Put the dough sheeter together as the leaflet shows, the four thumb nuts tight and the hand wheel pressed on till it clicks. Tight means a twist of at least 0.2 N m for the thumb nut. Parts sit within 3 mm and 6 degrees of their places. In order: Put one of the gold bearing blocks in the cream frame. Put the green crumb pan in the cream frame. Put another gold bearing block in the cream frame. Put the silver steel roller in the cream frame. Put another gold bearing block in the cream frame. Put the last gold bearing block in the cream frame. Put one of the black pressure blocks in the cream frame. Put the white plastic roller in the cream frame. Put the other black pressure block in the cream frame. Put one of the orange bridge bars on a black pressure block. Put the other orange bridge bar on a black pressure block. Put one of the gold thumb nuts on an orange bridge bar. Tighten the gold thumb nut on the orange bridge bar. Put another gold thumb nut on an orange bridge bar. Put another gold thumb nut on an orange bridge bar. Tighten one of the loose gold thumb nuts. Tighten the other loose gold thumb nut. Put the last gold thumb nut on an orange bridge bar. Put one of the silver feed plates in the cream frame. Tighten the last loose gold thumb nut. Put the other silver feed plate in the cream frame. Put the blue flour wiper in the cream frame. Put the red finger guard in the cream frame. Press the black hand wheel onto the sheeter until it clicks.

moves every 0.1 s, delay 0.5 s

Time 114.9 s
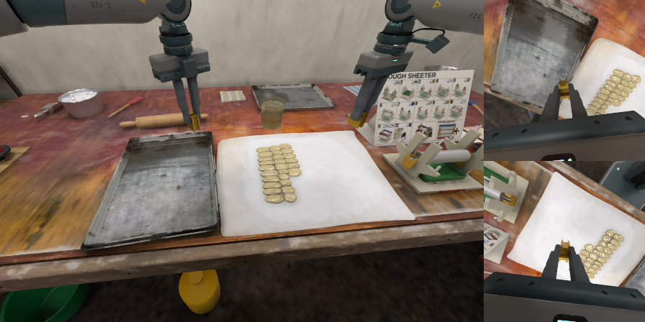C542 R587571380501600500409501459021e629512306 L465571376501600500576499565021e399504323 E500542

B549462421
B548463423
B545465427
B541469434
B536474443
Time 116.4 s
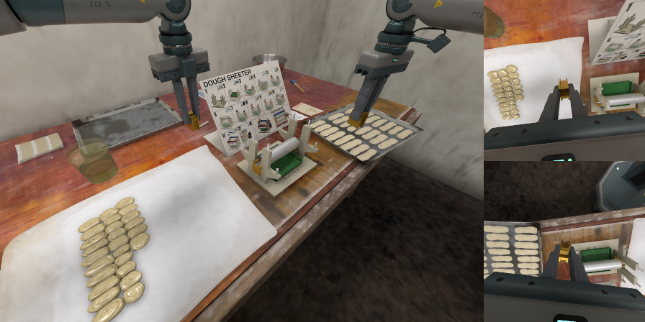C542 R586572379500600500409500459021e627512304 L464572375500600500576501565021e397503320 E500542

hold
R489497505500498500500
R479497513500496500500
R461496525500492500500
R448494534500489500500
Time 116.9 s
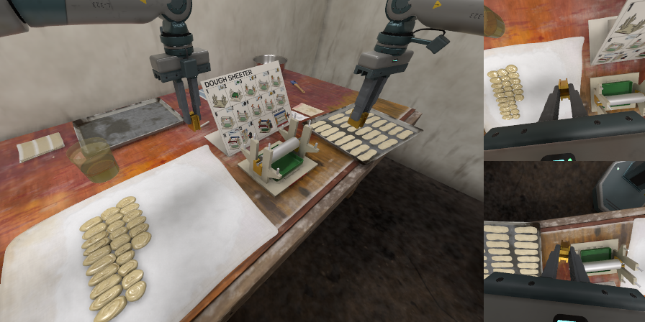C542 R587572380500600500409500459021e628512305 L464572376500600500576500565021e398504321 E500542

R438492540501487500500
R436494541501487500500
R440503538502488500500
R448514533501490500500
R466523522501493500500e463515522
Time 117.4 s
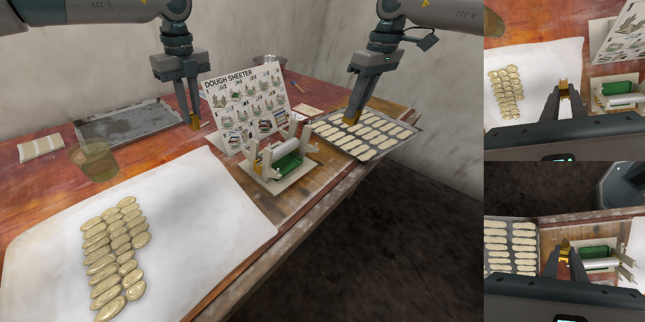C542 R582572383500600499410500456021e623512309 L464572376500600500576500565021e398504322 E500542

R482527511501496500500e481514514
R495523503
R500515499 L501498498
R501507498
hold
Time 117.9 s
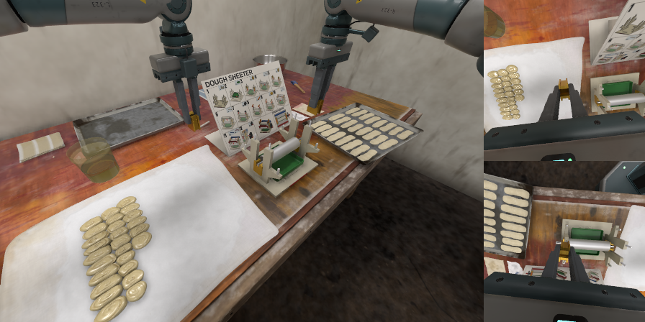C542 R558572400500600499419500441021e600513325 L464572376500600500576500565021e399504321 E500542

hold
hold
hold
hold
hold
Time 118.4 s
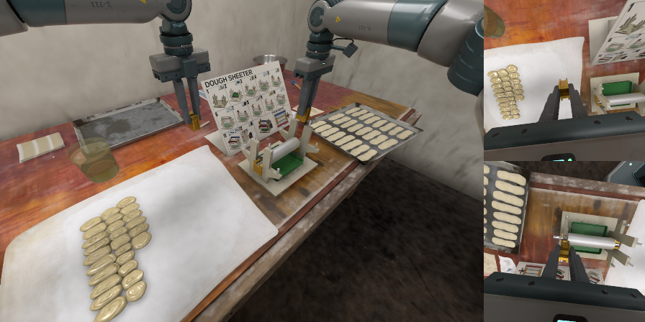C542 R554581403500600500421500438021e596517328 L464572376500600500576500565021e398504321 E500542

hold
R501498498
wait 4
R500499498500499500500
R501501498500498500500
R501504498
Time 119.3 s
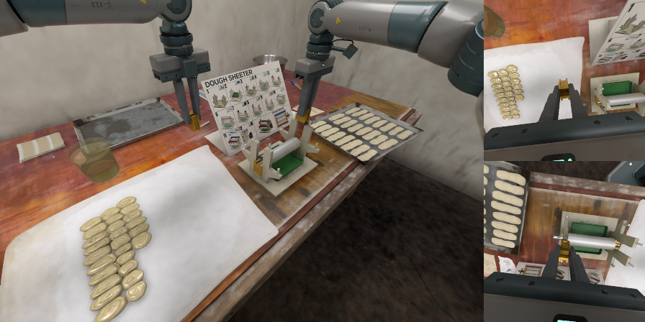C542 R554581403500600500421500438021e596517328 L464572376500600500576500565021e398504321 E500542

R501506498
R500508498
R500507499
R500505499
hold
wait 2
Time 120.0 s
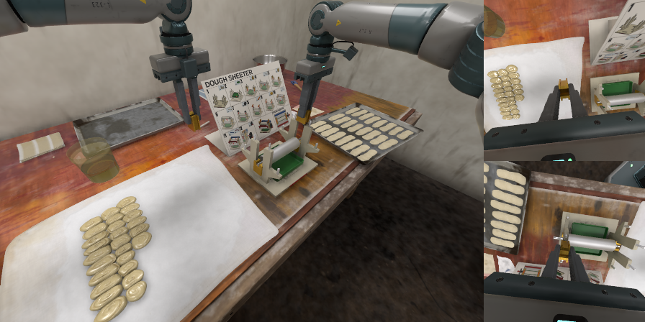C542 R554582402500600500422500437021e597517328 L464572376500600500576500565021e398504321 E500542

R499508498
R499518498
R499531498
R500537499
R500535499500500501500
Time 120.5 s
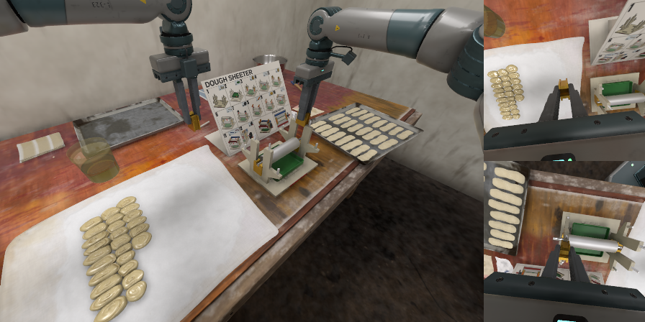C542 R554585403500600500422500437021e597519328 L464572376500600500576500565021e398504321 E500542

R500528499
R499519499
R499513498
hold
hold
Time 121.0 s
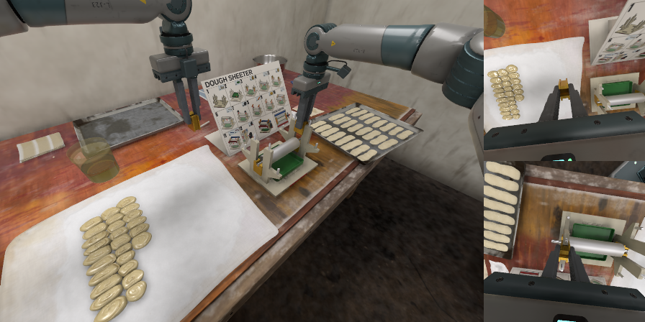C542 R554595402500600500422500437021e599523329 L464572376500600500576500565021e398504321 E500542

hold
R500498499 L500499499
hold
hold
hold
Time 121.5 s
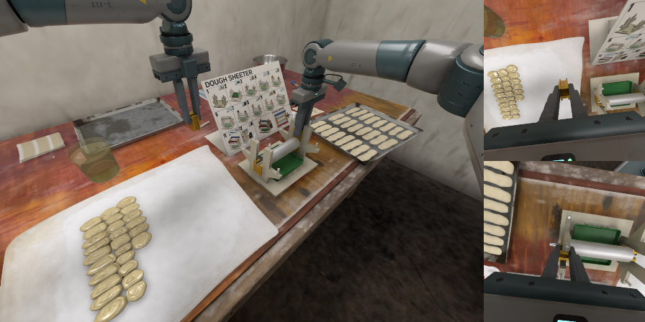C542 R554602403500600500422500437021e600527330 L464572376500600500576500565021e398504321 E500542

R500500499501500500515 L511498498
R500501498501500500509 L524497497
L544496495500501500500
R501499499 L560495494
R500492499 L571495492
R500482499 L576495492501501500500
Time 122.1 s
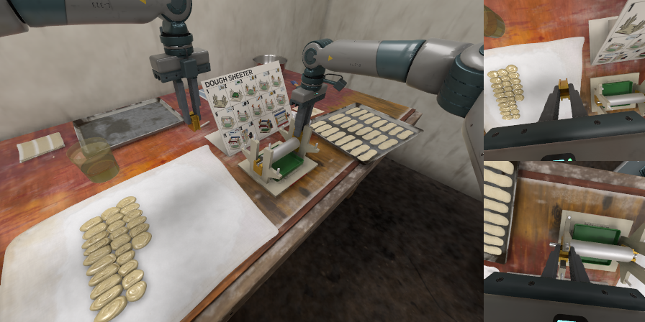C542 R554602402500600500422500437021e600527330 L464572376500600500576500565021e398504321 E500542

R499464498 L576495492501501500500
R500449498 L574497492
R505438495 L567506492500501499500
R513437491500501500500 L555518493500501499500
R531451482500503500500 L536526496e532514509
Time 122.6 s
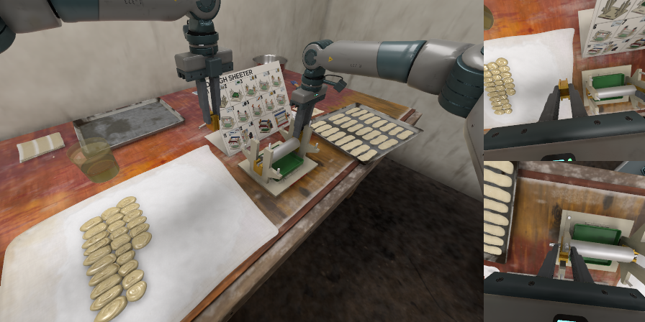C542 R554602402500600500422500437030e600527330 L482571374500600499576500564021e412502326 E500542

R548468472500506500500 L518528497
R562483465499508499500 L505522499
R567489461499508499500e554495463 L500515498
R566491461499508500500
R563492463500508500500
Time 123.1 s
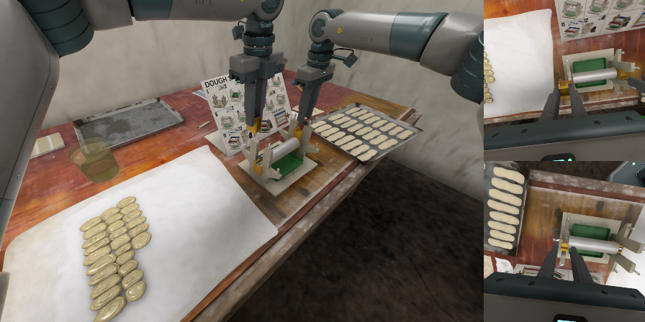C542 R556583402499600501422500437030e600519327 L511572371500600500577501563021e436503330 E500542

R553493469500507500500
R540495477499505499500 L499499499
R522497486
R509498493499501499500
hold
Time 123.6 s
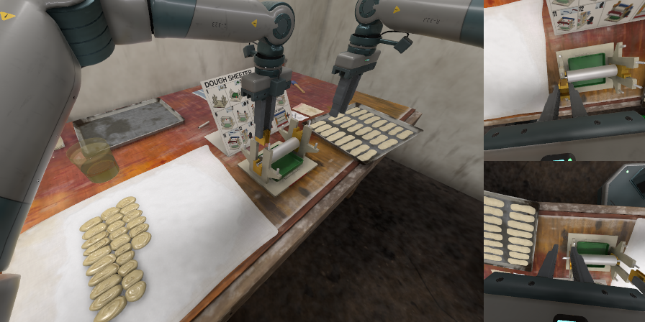C542 R579574389500600501417500445030e620514313 L515581371500600500578500563021e440506332 E500542

hold
hold
hold
hold
R498499499
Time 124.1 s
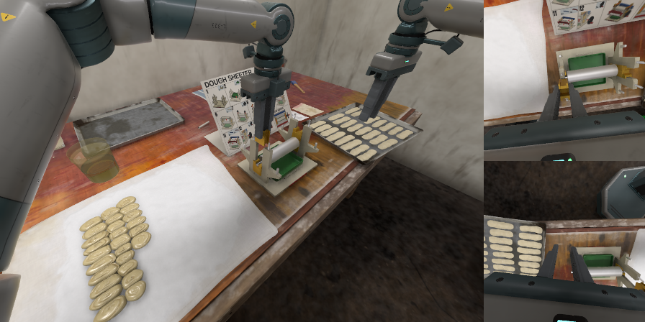C542 R594573380500600500413500451030e631515303 L515582371500600500578500563021e439506332 E500542

hold
R498499499
hold
hold
L498499498
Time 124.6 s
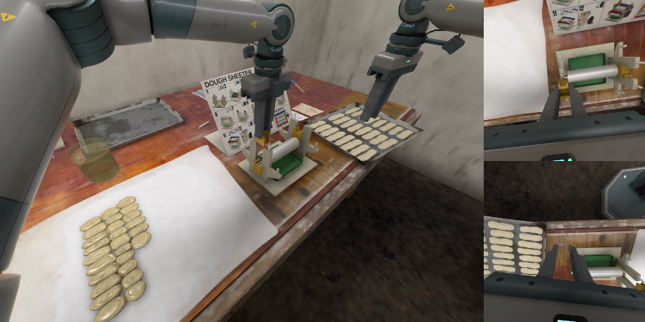C542 R595573380500600500413500451030e631515303 L515582371500600500578500563021e439506332 E500542

L498500498
L498503498
L498505499
L498507499
L499507499
L499505499
hold
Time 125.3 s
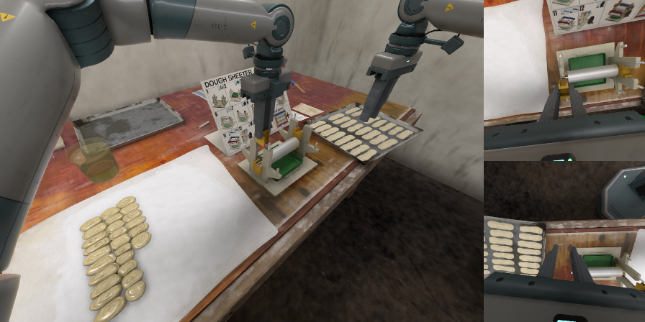C542 R594573380500600500413500451030e631515303 L515582371500600500578500563021e439506332 E500542

hold
hold
hold
hold
L498499499
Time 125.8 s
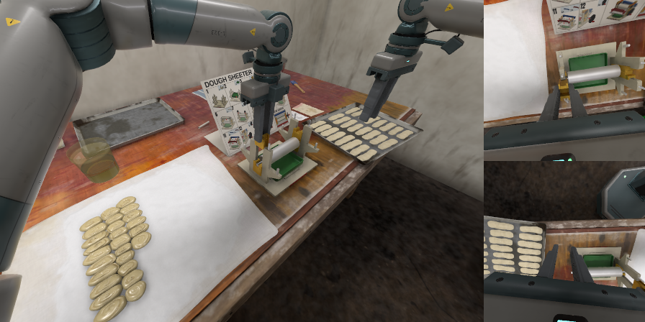C542 R594573380500600500413500451030e631515303 L515585371500600500578500563021e439507333 E500542

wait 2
L498508499
L498518499
L498531499
L498537499501499501500
L498535499
L498529499
L498520499500500500500
R498498499 L498514499
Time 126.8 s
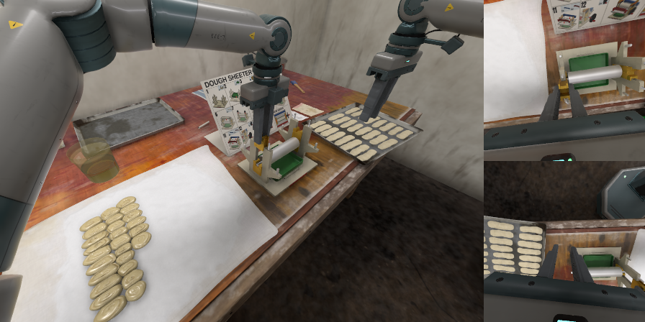C542 R594573380500600500413500451030e631515304 L515587371500600500578500563021e439509333 E500542

L498507499
hold
hold
hold
L499499499500500500500
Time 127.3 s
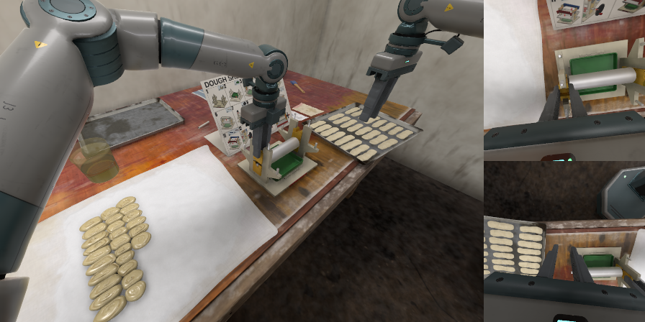C542 R594573380500600500413500451030e631515303 L515601371500600500577500564021e439515336 E500542

hold
hold
hold
hold
hold
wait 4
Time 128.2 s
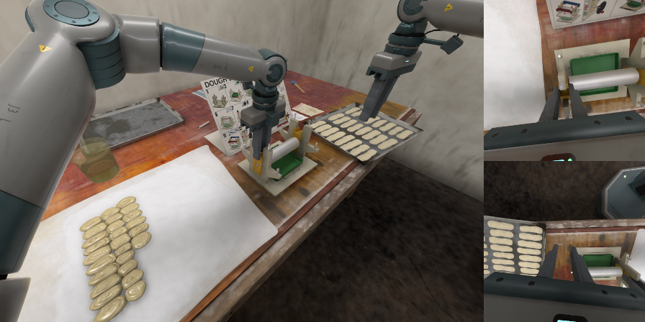C542 R594573380500600500413500451030e631515304 L515602371500600500577500564021e439516336 E500542

hold
hold
L499499499500500500514
L499501499500500500509
L499502499
L499502499
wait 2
L499498499
L499491499
L499481499
L499462499
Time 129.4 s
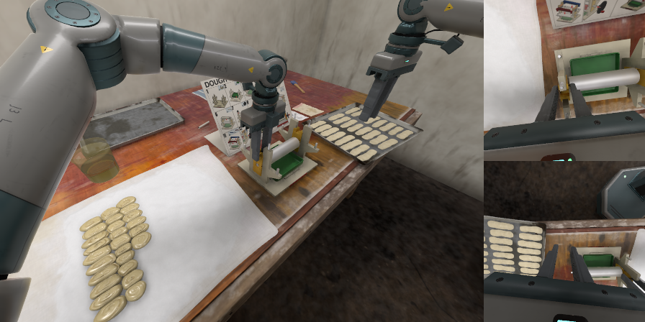C542 R594573380500600500413500451030e631515304 L515603371500600500577500564030e439516336 E500542

L498446499
L491437500501503500500
L481439501500507500500
L460454506500516500500
L441471510500525500500
L425485513500531500500
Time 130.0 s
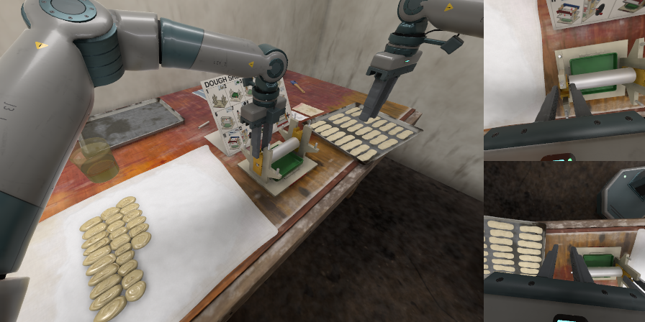C542 R594573380500600500413500451030e631515303 L515598371500600500577500564030e439514335 E500542

L418490514500534500500
L417491514500534500500
L420492513500534501500e445511489
L432493511500529501500
L448495508500522501500
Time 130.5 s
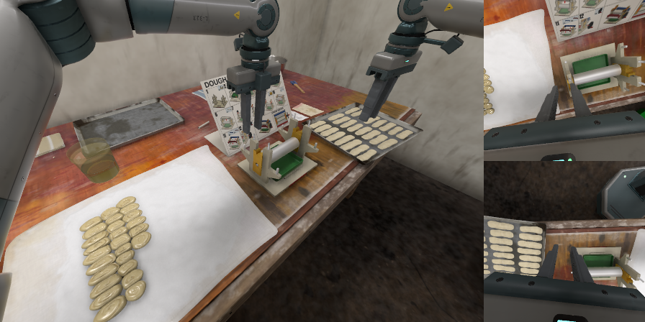C542 R594573380500600500413500451030e631515304 L505577373500600500586500552030e429505331 E500542

L468496504500513501500
L484498502
hold
hold
L499499499500500500500
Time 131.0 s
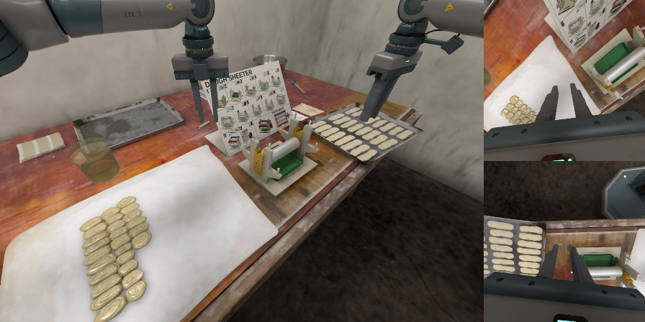C542 R594573380500600500413500451030e632515303 L473573379500600501600500507030e405509327 E500542

hold
hold
B498501502
B491505508
B481510518
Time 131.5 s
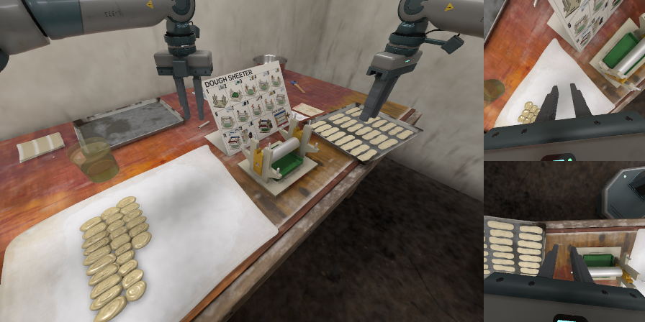C542 R594573380500600500413500451030e631515303 L465573381500600501600500495030e399510326 E500542

L497498496 B470515528
B460520537
B451524545
B445527551
B440528555
B438529557
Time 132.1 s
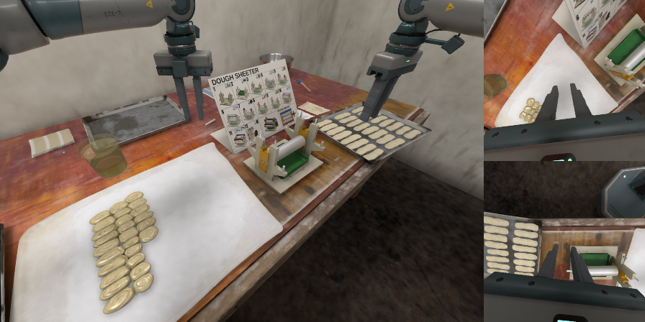C542 R594573380500600500413500451030e632515302 L464573380499600500600501495030e400510327 E500542

B438529557
B441529555
B445527551
B451524546
L501500500 B459520538
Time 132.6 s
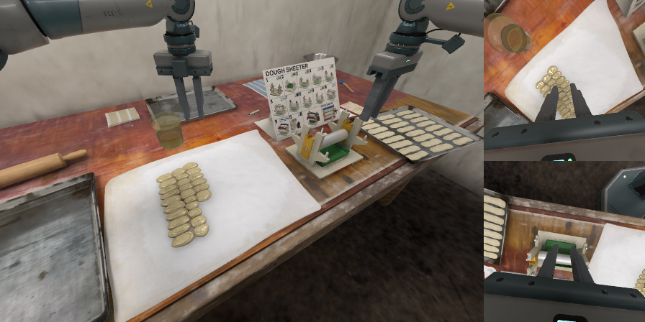C542 R594573380500600500413500451030e635515303 L465573381500600500600500495030e403510330 E500542

B469515529
B480510519
B491505510
B499506508
B502515517
